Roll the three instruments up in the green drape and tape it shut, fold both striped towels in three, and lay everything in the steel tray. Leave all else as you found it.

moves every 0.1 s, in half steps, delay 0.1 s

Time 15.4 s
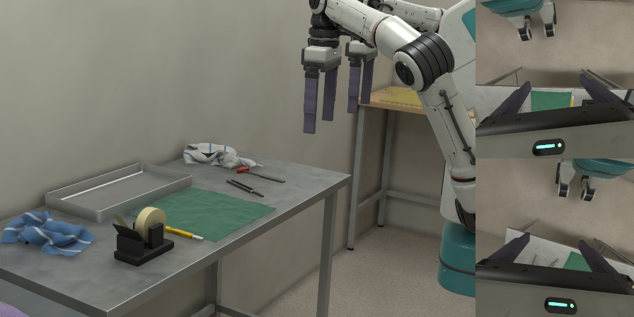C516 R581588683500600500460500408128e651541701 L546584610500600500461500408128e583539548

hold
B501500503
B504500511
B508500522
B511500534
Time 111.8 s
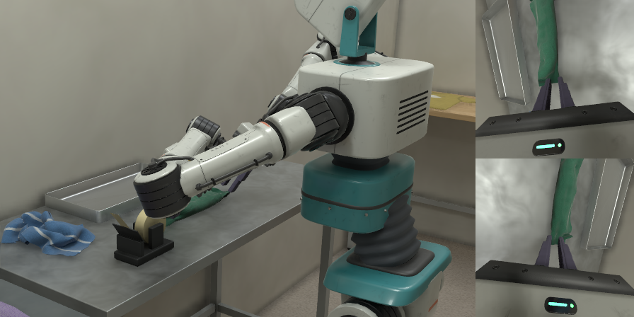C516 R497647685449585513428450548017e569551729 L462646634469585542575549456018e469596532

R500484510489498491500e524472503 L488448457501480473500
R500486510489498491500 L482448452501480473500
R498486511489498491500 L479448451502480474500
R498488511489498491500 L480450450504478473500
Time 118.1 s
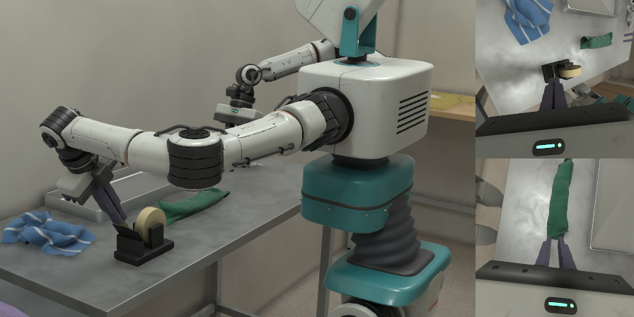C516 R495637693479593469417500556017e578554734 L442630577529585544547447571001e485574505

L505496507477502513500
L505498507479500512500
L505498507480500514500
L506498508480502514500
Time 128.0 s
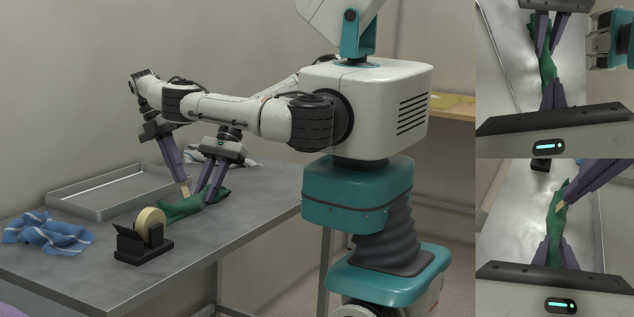C516 R480653672466579449417500556027e568572732 L468635658539588474574453451001e471573607

R502504499500500500506
hold
hold
hold
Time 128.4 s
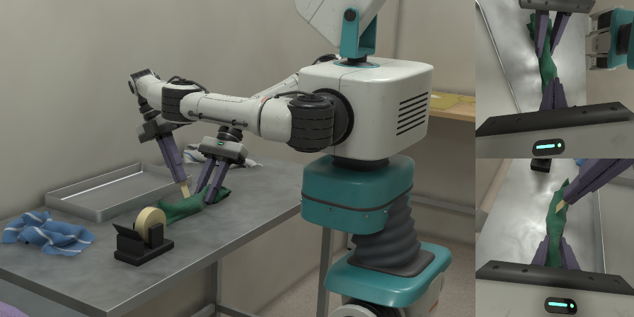C516 R480653672465579449417499556027e568572732 L468635658539588474574453451001e471573607

hold
hold
hold
hold
hold
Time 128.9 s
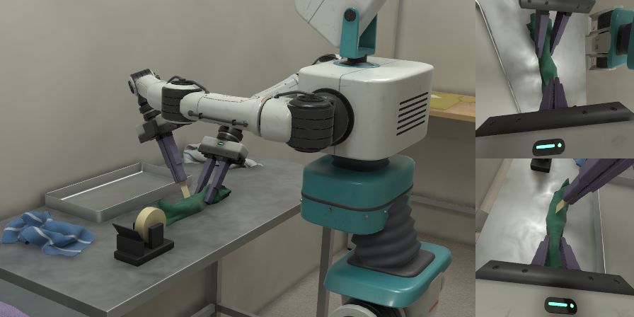C516 R480653672465579449417499556027e568572732 L468635658539588474574453451001e471573607

hold
hold
R501502502502500503500 L500498500
R501500502506500508500 L500494500
R502496499511500512500e507470503 L500490500501500502500
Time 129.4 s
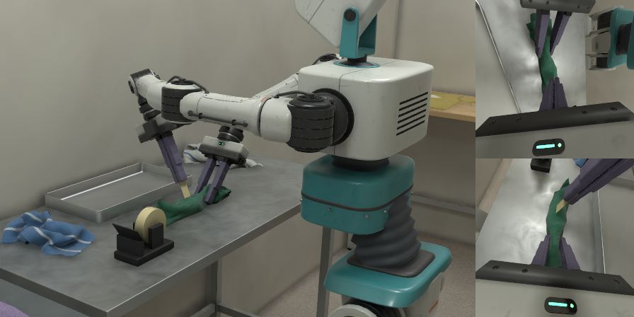C516 R480653672463578450417497556027e569572732 L468634658539588474574453451001e471573607

R502494499514500517506 L500490500
R502492499514500520500 L500490500
R502492499514500520500 L500492500501500502500
R502492499514500520500e499466496 L501492502
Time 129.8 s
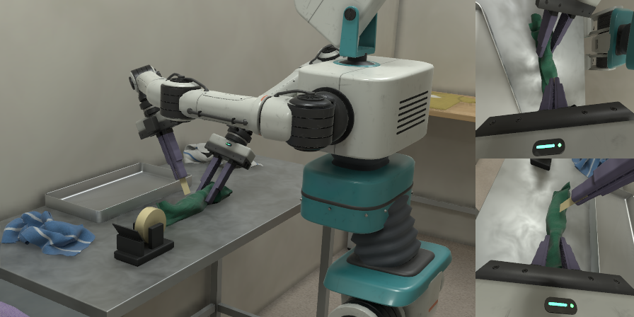C516 R480652672453578458419480555026e570565733 L468632658538589475574454451001e471571606

R502492499514498520506e509486503 L500494500
R503492498512498521506 L502494499
R503494498511500519506 L503494501
R499494498514500520506 L503494501501502502500
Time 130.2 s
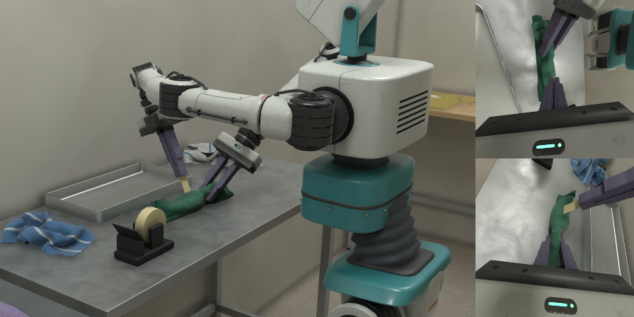C516 R481650671442573465422463551021e572562733 L468631658538589475574455451001e470570605

R498494501515500521506
R499494503512502521506 L502498499
R498494501510500518506 L503498498
R498496501509500513506
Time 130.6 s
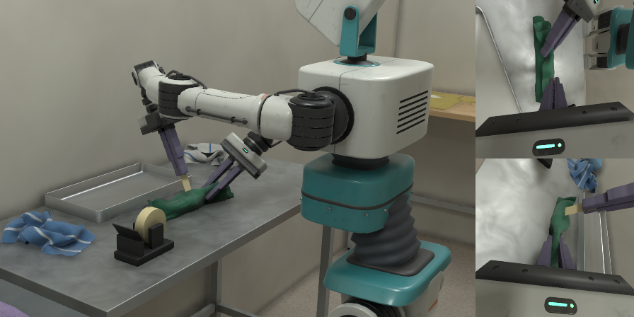C516 R481649671432568471429449548014e579575736 L468630658537590475574456450001e470570605

R500496500507500510500 L502498499501500502500
R500498500
L500500500
hold
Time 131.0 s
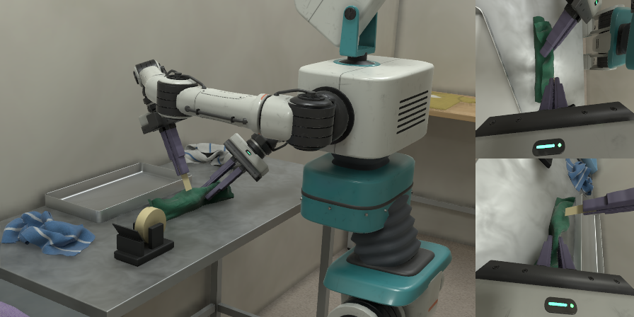C516 R481648671427564475433441545014e582580737 L469630658536590476575457450001e469569603

hold
L500500500
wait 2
L502504499499504498500
L501506497499508498500
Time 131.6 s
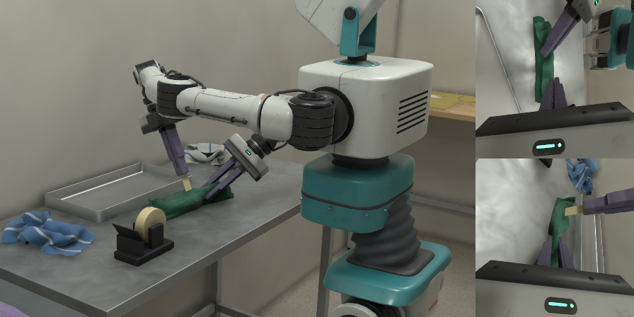C516 R481648671427564474433441545014e581580737 L469630658536590476575457450001e469569604

L501510497499512498500
L502512496499516498500
L503514498498518497500
Re500498500 L501516497498518497500e516498523
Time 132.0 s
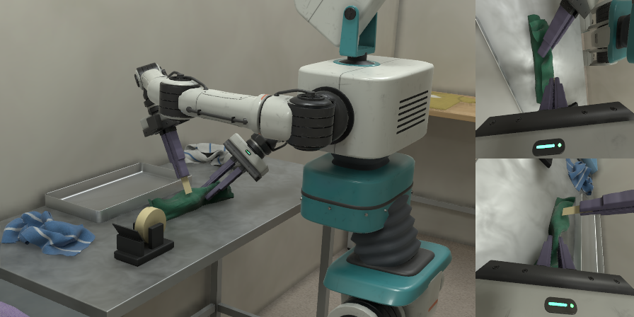C516 R481648671427564474433441545014e581580737 L469632658535589472569455444001e470570606

L501516497496514498500
L500512500
L500514500498502497500
L499516498
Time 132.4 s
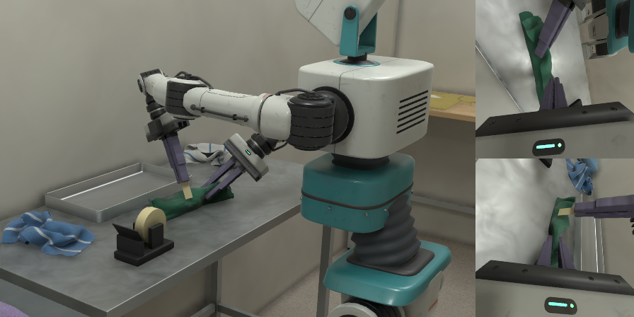C516 R481648671427564474433441545014e581579737 L469635657534588466563452438001e473571610

L498514501498500497500
L498512504
L495512506497500499500
L493510507
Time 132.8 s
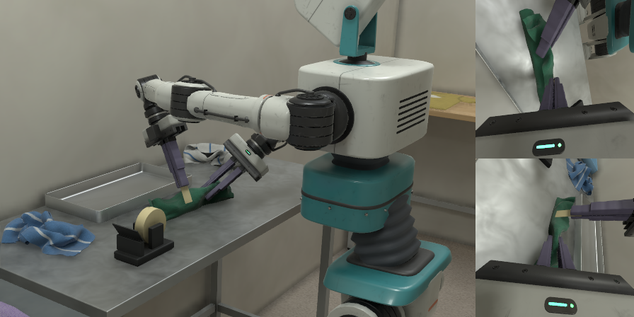C516 R481648671427564475433441545014e581579737 L469638657536586465561450439001e476573613

L491510508
L491508508
L493508507501502502500
L493508507502502503500
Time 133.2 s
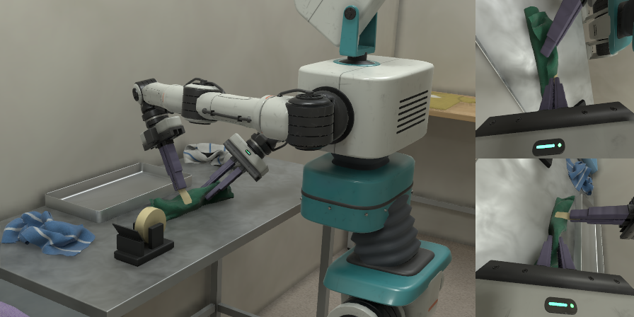C516 R481648671427564475433441545014e581579737 L467640659536586464561449440001e482576620

L493506505502500503500
L496504505
L498502504503500501500
hold
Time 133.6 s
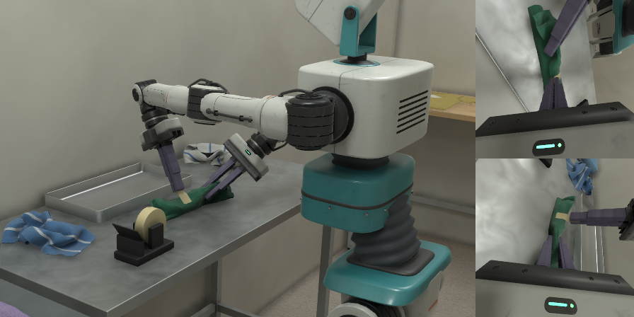C516 R481648671427564474433441545014e581579737 L466642660535587466562451439001e485576622

hold
hold
L500500500
hold
hold
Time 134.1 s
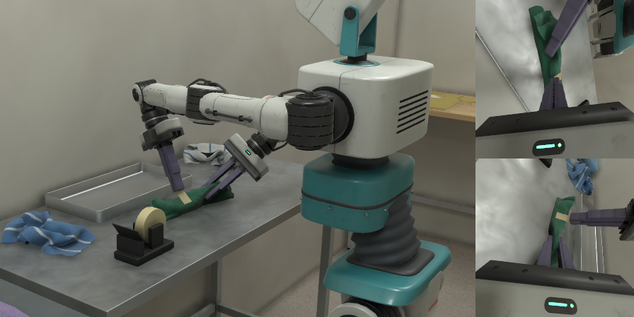C516 R481648671427564474433441545014e581579737 L466642661534588466562452438001e483576621

hold
L497508502502500503500
L497516502506500508500
L497516502508500509500
L498514501509500506500
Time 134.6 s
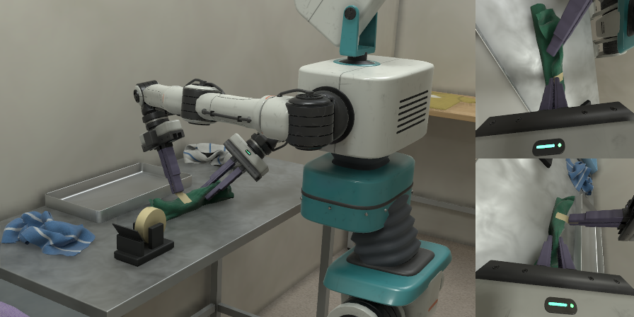C516 R481648671427564474433441545014e581579737 L465644661532589468564455437001e479576617

L499508503
hold
L500500500
hold
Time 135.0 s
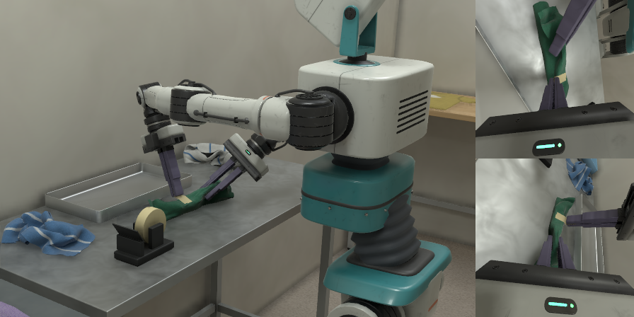C516 R481648671427564474433441545014e581579737 L465645661529591471565459436001e475575612

L500500500501500502511
L498502501
L495502503501500502500
L495504503501500502500
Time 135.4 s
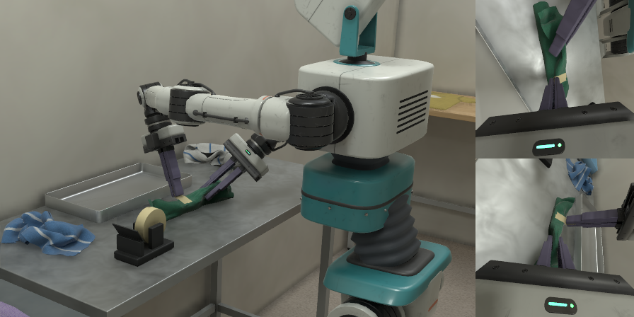C516 R481648671427564474433441545014e581579737 L465646661529592472565460436001e475575612

L495504503502500503500
L495504503
L495502503504500502500
hold
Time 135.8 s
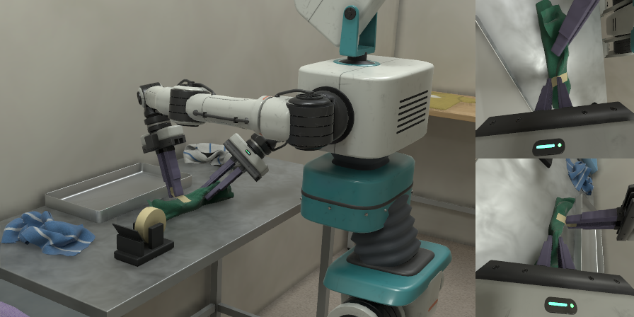C516 R481648671427564474433441545014e581579737 L464646662527592473566462435012e475575612

L498500501500500500500
hold
hold
hold
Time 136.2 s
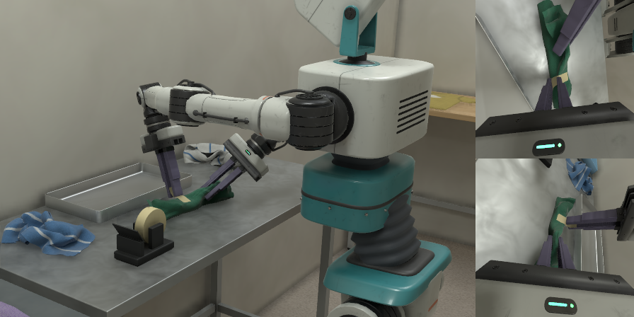C516 R481648671427564475433441545014e581579737 L464647663527593474566462435012e475575612

L500504500502500503500
L501508502507500507500
L501510502507500507500
L499510503507500507500
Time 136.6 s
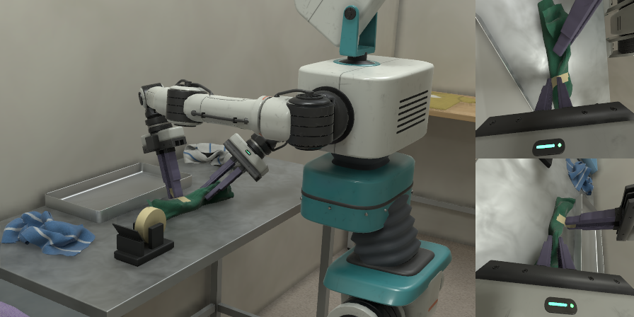C516 R481648671427564474433441545014e581579737 L464648663524594476567466434012e473575609

L499510503507500507500
L499508503507500507500
L497510502507500507500
L498510504506500505500
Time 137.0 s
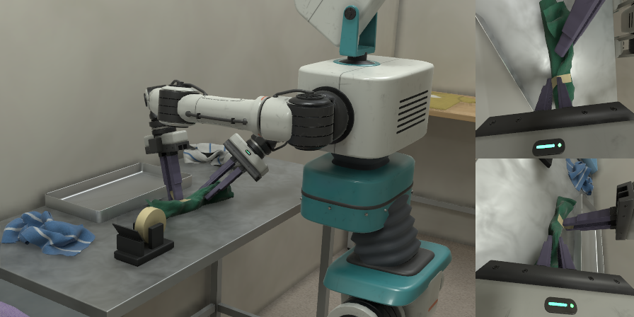C516 R481648671427564474433441545014e581579737 L464650663519596481568473432012e469574604

L499506503505500504500
L500504500501500502500
hold
hold
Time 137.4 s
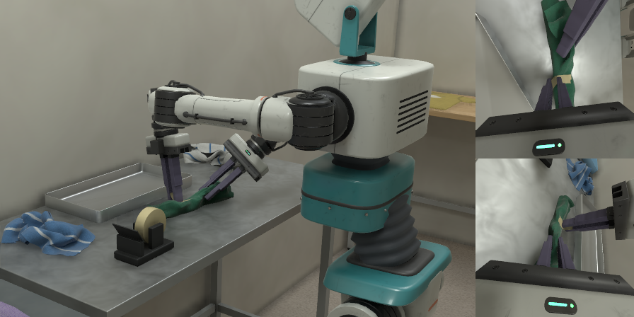C516 R481648671428564475432441545014e581579737 L463651664516597484569478431013e468574602

hold
R502498499 L502500496502500503500
R503498498 L504498495505500504500
R503498498 L505498494506500505500
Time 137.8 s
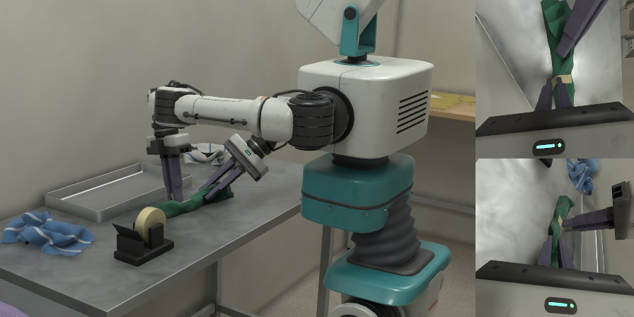C516 R481648671428564474432441545014e581579737 L464651664515598485569478431012e468574601

R503500498 L507498493505500507500
R505500497 L509498492503500505500
R503500498 L509500492505500504500
R502502496 L509502492505500504500
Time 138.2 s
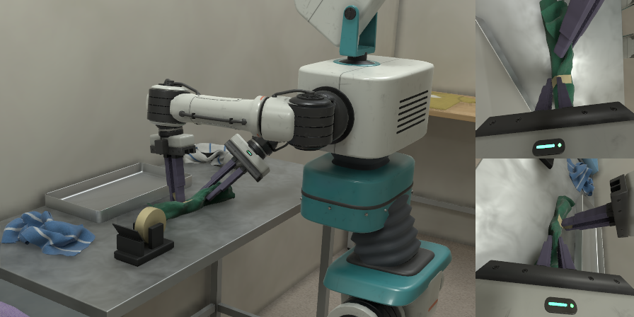C516 R482648670428564474432441545014e582580737 L465650662511599489570484431012e465572596

L507502493504500502500
L507502495501500502500
R500500500
hold
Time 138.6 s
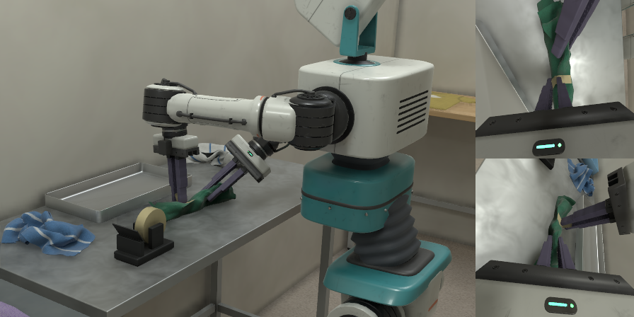C516 R482649670428564474432441545014e582580737 L466650661508599492571488430012e463572592

hold
hold
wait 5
L498502504504500502532
L494500509506500505500
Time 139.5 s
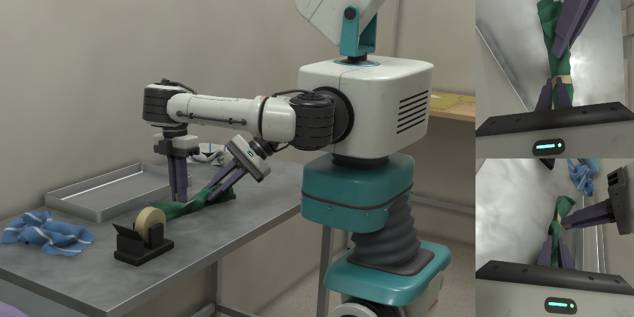C516 R482649670428564474432442545014e582580737 L466650661508599492571489430012e463572592

L492500510507500507500
L492500510507500507500
L498500504505500504500
L501500502501500502500
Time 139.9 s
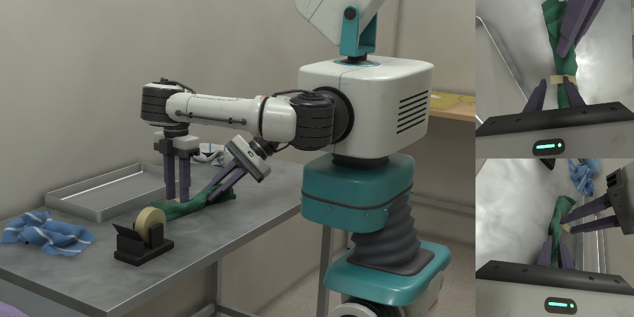C516 R483649669428564474432442545014e582580737 L465649663503600497571496430044e463571591

hold
hold
hold
L503490501501500502500
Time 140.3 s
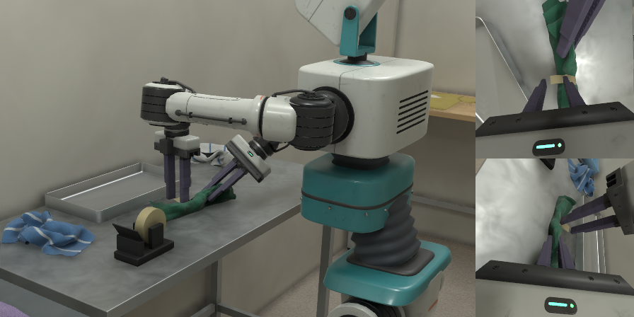C516 R483649669428564474432442545014e582580737 L465649663503600497571496430044e463571590

L503478501502500503500
L501474502504500502500
L501476502504500502500
L501484502
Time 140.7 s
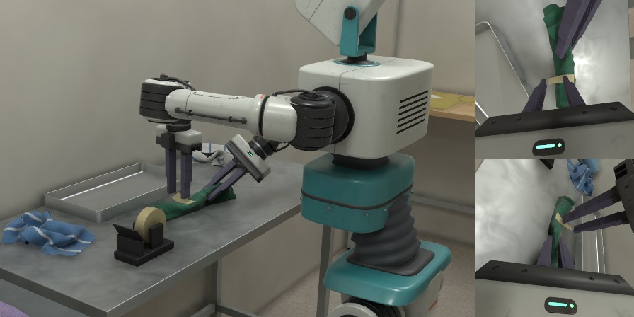C516 R482648670427564475433441545014e582581737 L465646663501600499571499430044e462569589

hold
hold
hold
L505498494500500500528
L512496489
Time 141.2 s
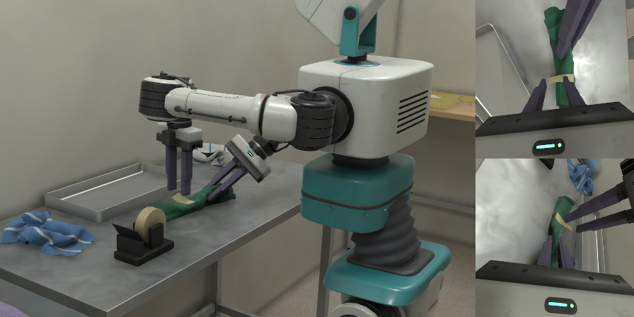C516 R482649670427564474433441545014e582581737 L465644663500600500571500430044e462567589

L515496487
L515498487
L514500485
L514502485
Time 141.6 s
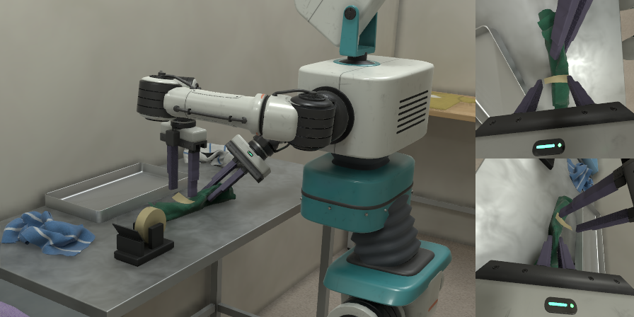C516 R482649670427564474433441545014e582581737 L468643661500600500571500430073e461567586

L514506485
L514506488e498496494
L507504493e499494496
hold
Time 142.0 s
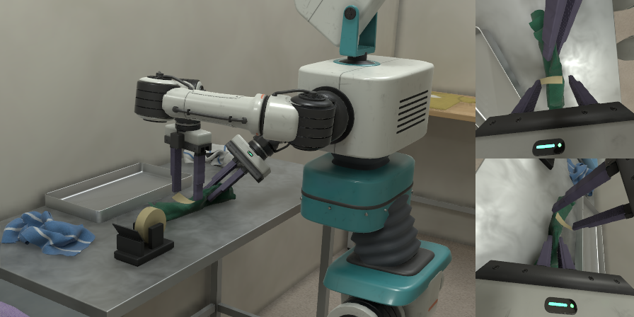C516 R482649670427564474433441545014e582581737 L471644658500600500571500430072e461566584

L500500500
hold
hold
L501506497
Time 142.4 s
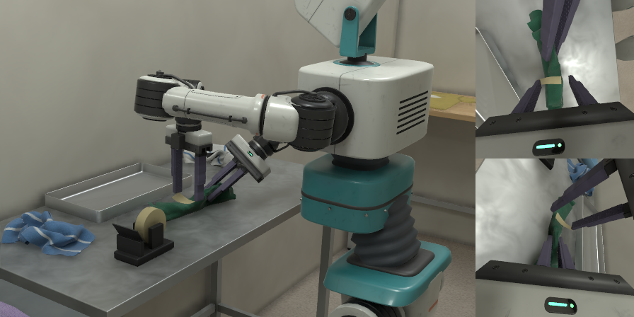C516 R482649670427564474433441545014e582581737 L472644657500600500571500430072e461566584

L499514496
L498516494
L501516494
L502518496
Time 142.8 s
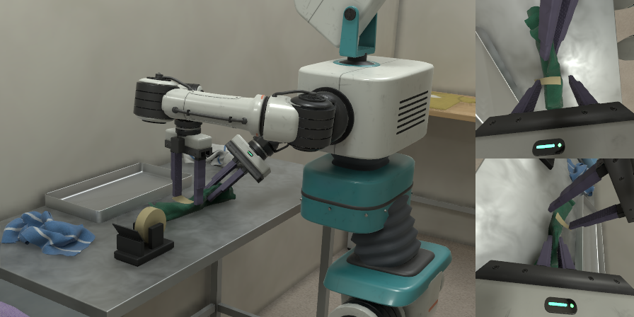C516 R482649670427564474433441545014e582581737 L472647656500600500571500430072e460567583

L502518499
L500516500
L501516502
L501516502
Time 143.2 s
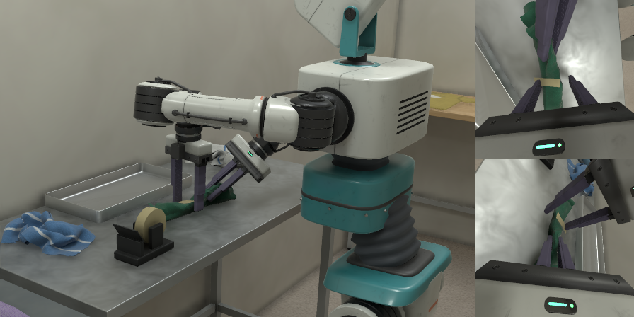C516 R482649670427564474433441545014e582581737 L472650656500600500571500430072e460569583

L500516500
L500516500
L500516500
hold
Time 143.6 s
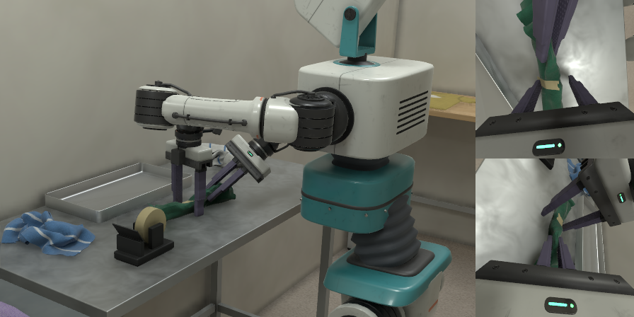C516 R482649670427564474433441545014e582581737 L472654656500600500571500430072e460571584

hold
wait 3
L497500502500500500497
L493500505
L495500506
